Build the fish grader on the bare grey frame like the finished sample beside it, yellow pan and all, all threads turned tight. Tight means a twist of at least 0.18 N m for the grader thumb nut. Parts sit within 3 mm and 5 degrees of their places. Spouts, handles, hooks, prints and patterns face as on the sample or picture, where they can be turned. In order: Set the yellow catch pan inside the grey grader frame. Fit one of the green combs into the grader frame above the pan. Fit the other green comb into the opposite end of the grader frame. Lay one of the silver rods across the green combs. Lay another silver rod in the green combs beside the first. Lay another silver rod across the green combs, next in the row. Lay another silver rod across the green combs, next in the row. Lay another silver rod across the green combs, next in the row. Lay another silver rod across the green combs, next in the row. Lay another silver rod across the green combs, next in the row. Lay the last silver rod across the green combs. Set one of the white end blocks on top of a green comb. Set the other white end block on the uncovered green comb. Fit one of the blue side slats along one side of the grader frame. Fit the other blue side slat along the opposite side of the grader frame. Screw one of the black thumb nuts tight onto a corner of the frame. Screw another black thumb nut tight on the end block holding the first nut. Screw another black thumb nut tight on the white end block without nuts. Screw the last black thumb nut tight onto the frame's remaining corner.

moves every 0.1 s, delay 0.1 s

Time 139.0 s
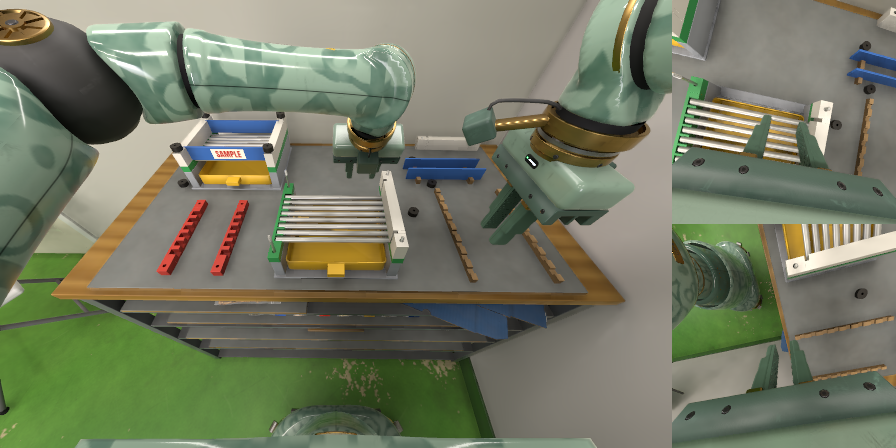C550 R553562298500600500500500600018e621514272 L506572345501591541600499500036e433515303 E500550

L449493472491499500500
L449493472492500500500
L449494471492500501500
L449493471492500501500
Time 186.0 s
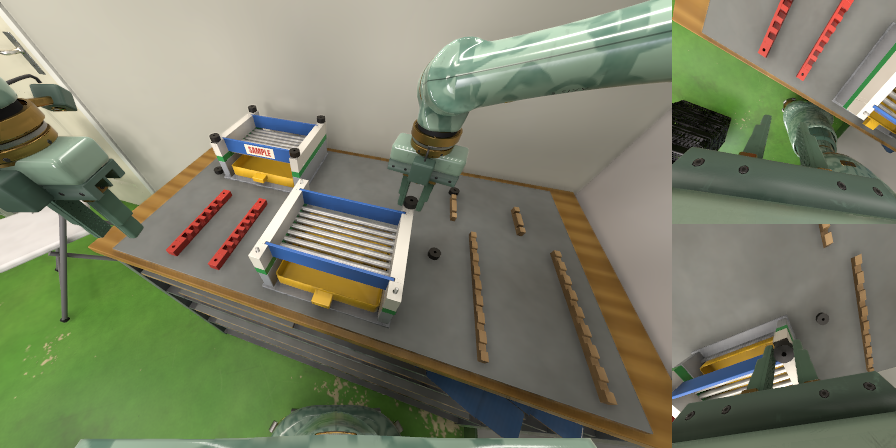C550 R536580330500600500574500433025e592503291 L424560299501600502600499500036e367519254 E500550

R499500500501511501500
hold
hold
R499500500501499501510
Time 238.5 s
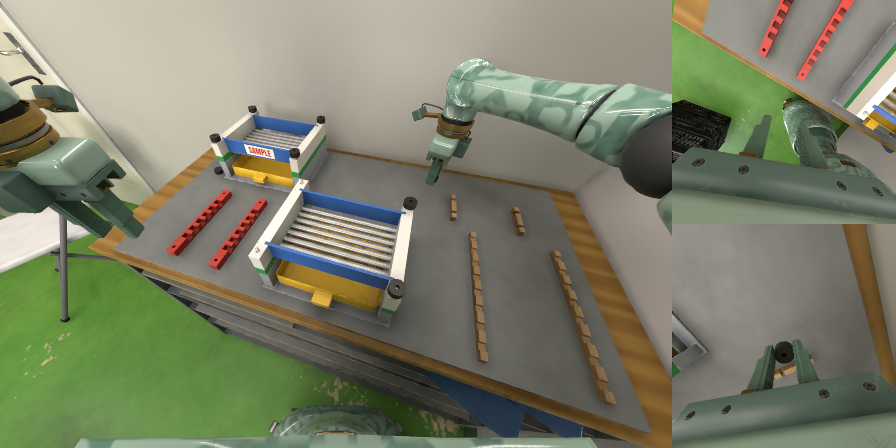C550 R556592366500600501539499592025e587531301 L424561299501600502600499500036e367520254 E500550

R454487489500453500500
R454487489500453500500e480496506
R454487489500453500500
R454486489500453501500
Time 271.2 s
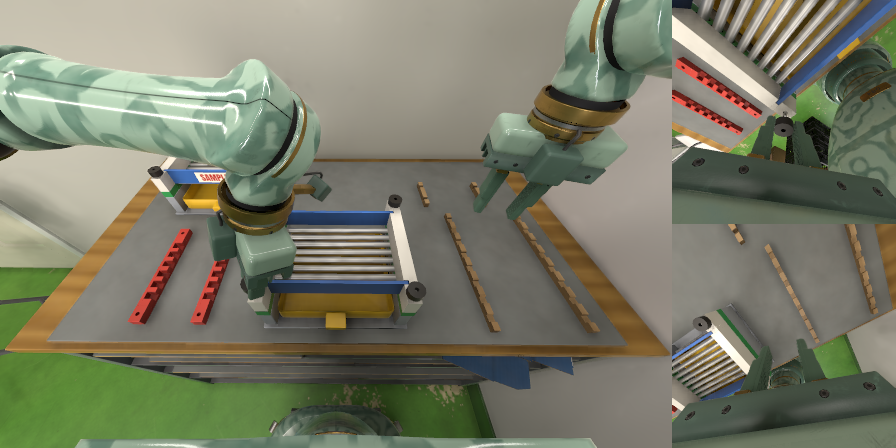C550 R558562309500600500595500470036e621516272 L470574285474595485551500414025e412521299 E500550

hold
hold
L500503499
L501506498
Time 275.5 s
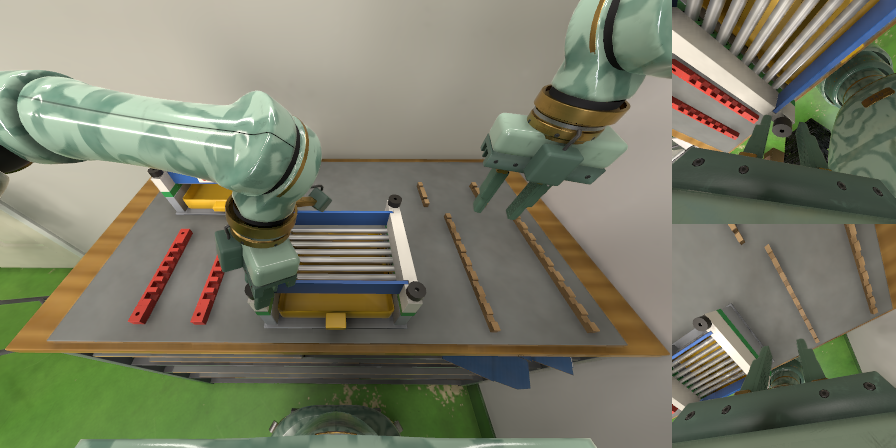C550 R558562309500600500595500470036e620516273 L470578285477596486556501417036e411524300 E500550

L500500500510481491500
L499500500511478490500
L500501499510478490500
L500501499508481490500
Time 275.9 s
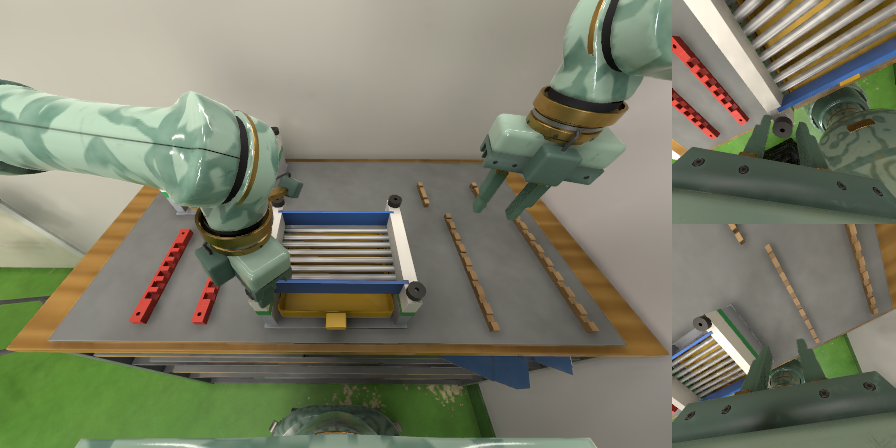C550 R558562309500600500595500470036e620516273 L470579285493600496579503438036e402526296 E500550

L500501500505485492500
L500500500502491495500
L500500500501496498500
hold
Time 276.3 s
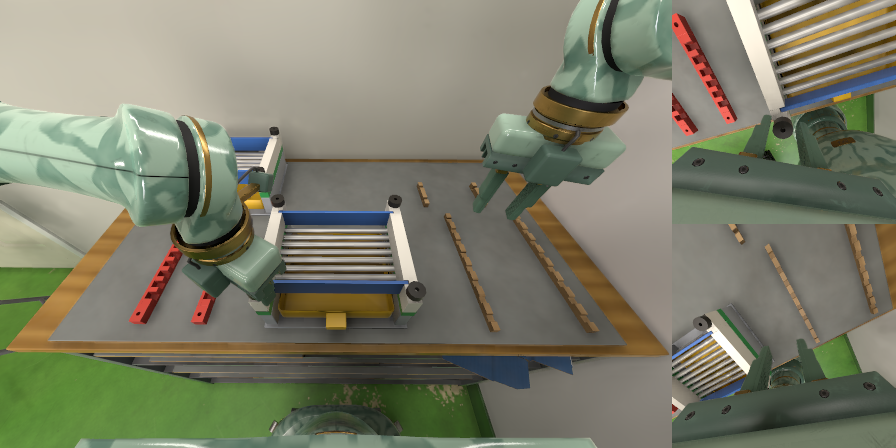C550 R558562309500600500595500470036e620516273 L470579285502600501587499451036e398527294 E500550

hold
hold
L499500499e500503500
Le500503500
hold
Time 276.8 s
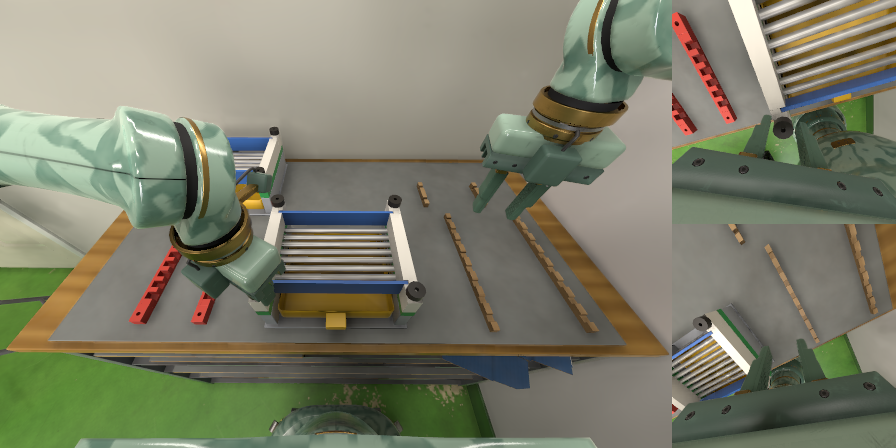C550 R558562309500600500595500470036e620516273 L470579285501600501587499451036e397528294 E500550

hold
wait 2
L500500500500493500500
L500500500500479500500
L500499499500468500500
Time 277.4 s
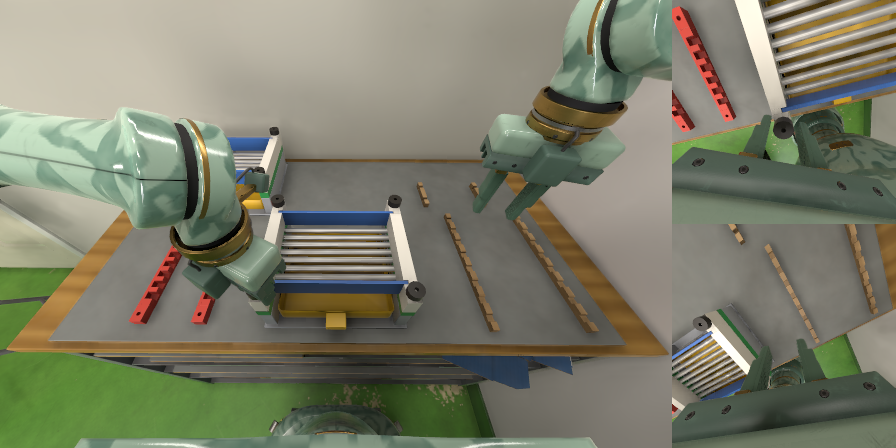C550 R558562309500600500595500470036e620516273 L470580285501600501593499464036e397526293 E500550

L500499499500465500500e500488498
L500500499500473500500
hold
L499499500500497500500
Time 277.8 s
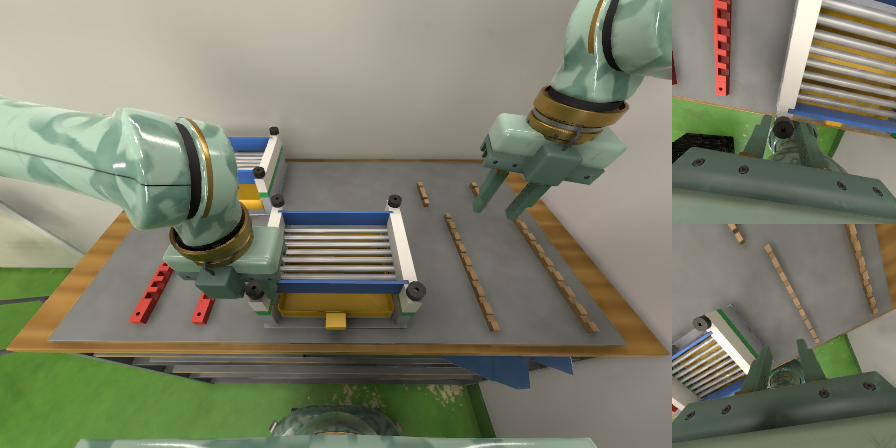C550 R558562309500600500595500470036e620516273 L470579285501600501600499501036e398522293 E500550

L500499499
L500500499500500500483
hold
hold
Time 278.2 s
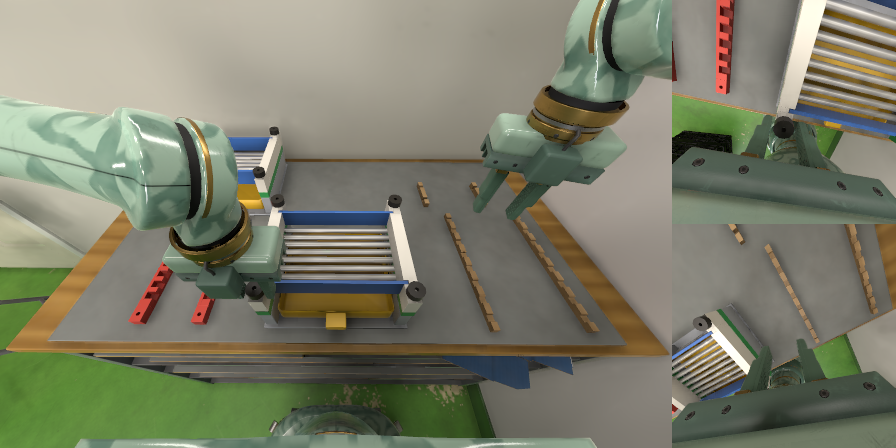C550 R558562309500600500595500470036e620516273 L470579285501600501600499501025e397522293 E500550

hold
L500499500500513500500
L500499500500534500500
L501499500500549500500e500519504
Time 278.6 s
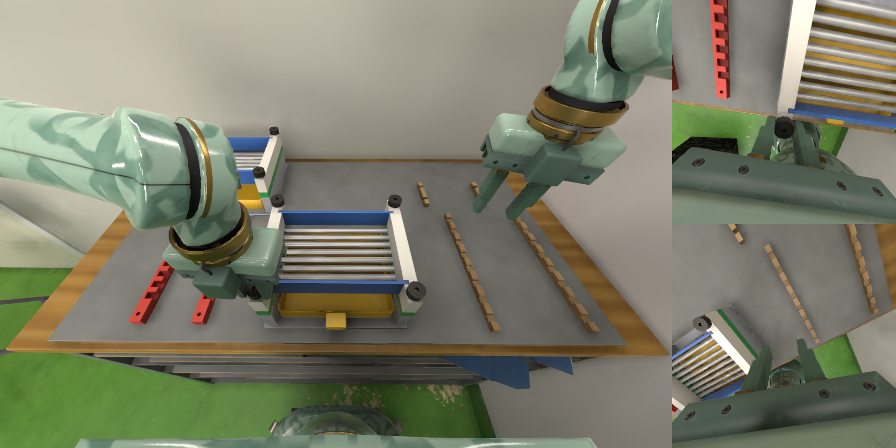C550 R558562309500600500595500470036e620516273 L470579285501600501597499478025e397524293 E500550

L501499500500554500500
L501499500500554500500e502523504
L501499500500554500500
L501499500501554500500
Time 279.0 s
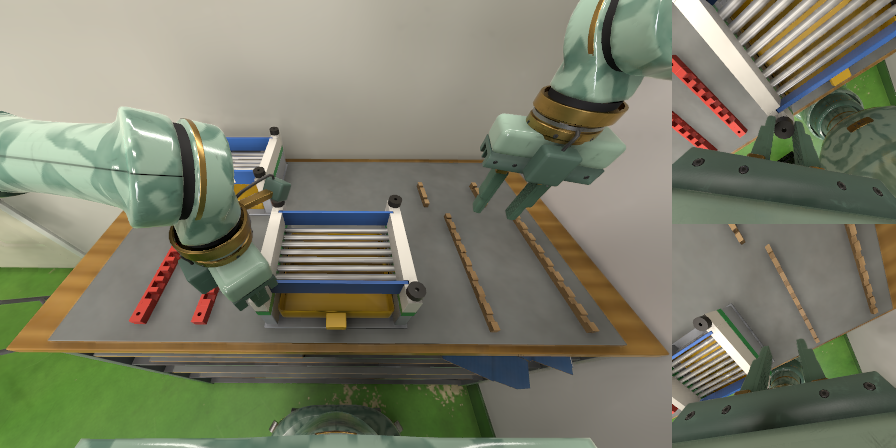C550 R558562309500600500595500470036e621516273 L470579285501600501551500414025e398534294 E500550

L501499500501554500500e505522503
L501499500501554500500
L502499500501555500500e507521503
L502499500501555500500
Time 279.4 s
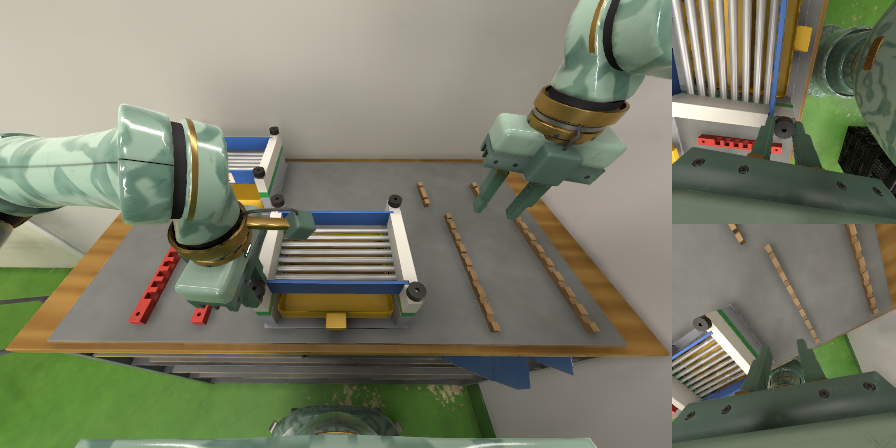C550 R558562309500600500595500470036e621516273 L470579285501600500472501404025e400543295 E500550

L502499500501554500500e504506501
L502499500502554500500e501497501
L501499499502554500500e501499500
L501499499501555500500e501501500
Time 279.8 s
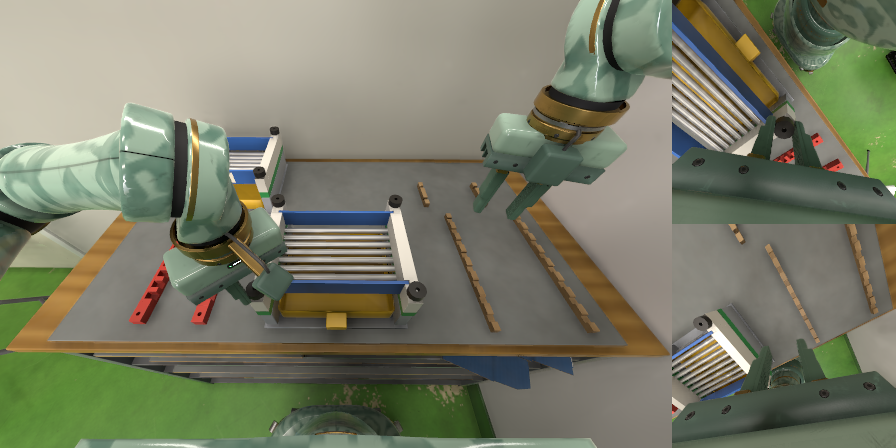C550 R558562309500600500595500470036e621516273 L470579285501600500411501454025e400545296 E500550

L501499499501555500500e501499500
L501499499502554500500e501498501
L501499499502554500500e501500501
L501498499501555500500e501501501
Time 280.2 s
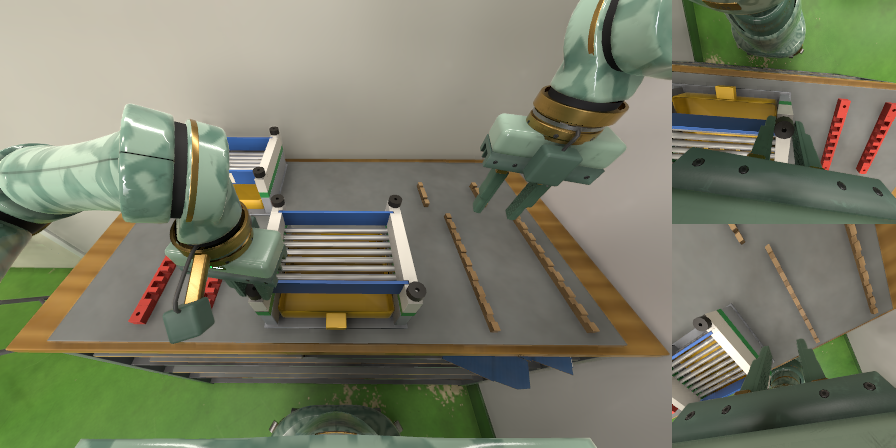C550 R558562309500600500595500470036e620516272 L470579285501600500406501533025e400545296 E500550

L501498499501555500500e501500500
L501498499501554500500e500498500
L501498500501554500500e500498500
L501498500501554500500e500499501
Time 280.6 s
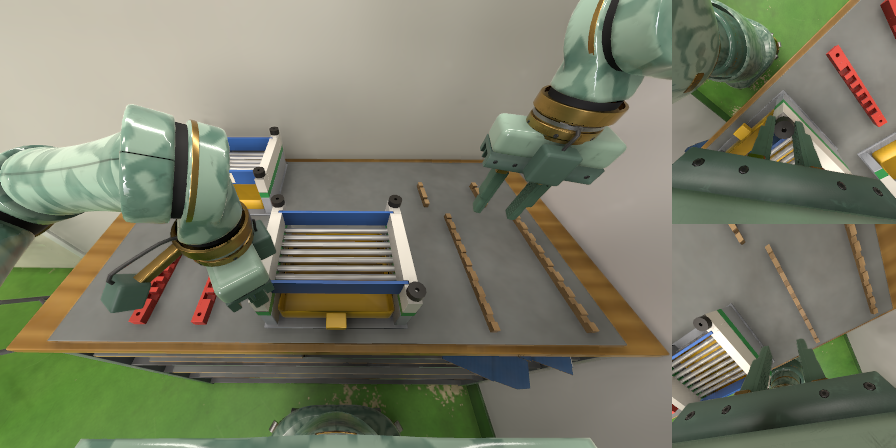C550 R558562309500600500595500470036e621516273 L470580285501600500460500592025e401545296 E500550

L501498500502554500500e500499501
L501498500502554500500e500498501
L501498500502554500500
L501498500502542500500
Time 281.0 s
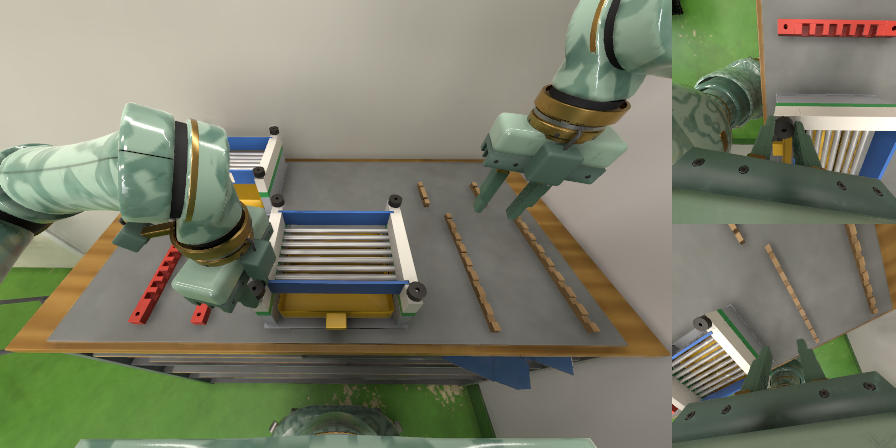C550 R558561309500600500595500470036e621516273 L470579285501600500539500592025e401546296 E500550

L501498500501521499500
hold
hold
L501498500501500499510
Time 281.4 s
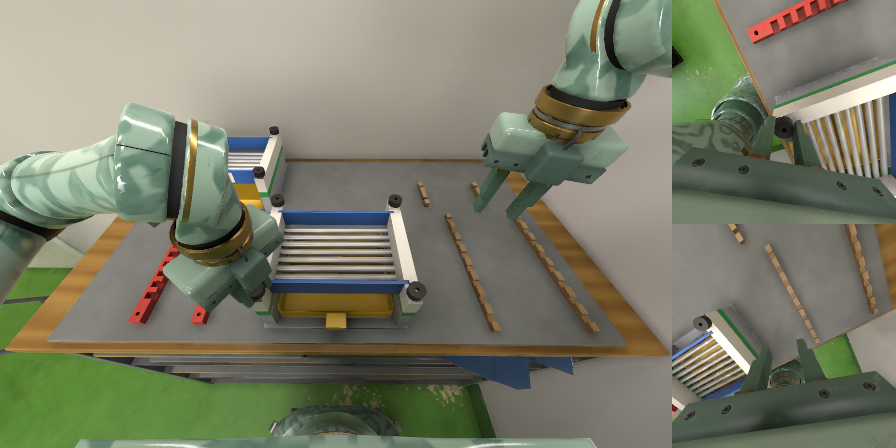C550 R558561309500600500595500470036e621516273 L470579285501600500556500583025e402548296 E500550

hold
hold
hold
L500500500501496500500
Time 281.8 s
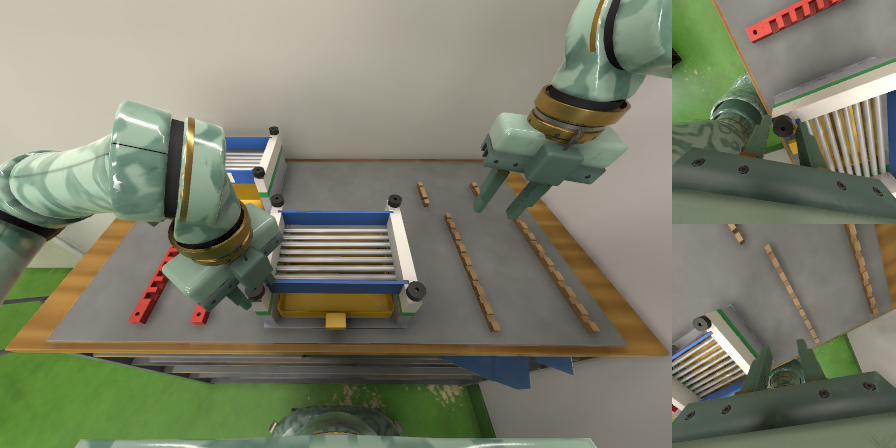C550 R558562309500600500595500470036e620516273 L470579285501600501556499583035e402548296 E500550

L500500500500477500500
L500500499500457500500
L499499499500448500500
L499499499499447499500
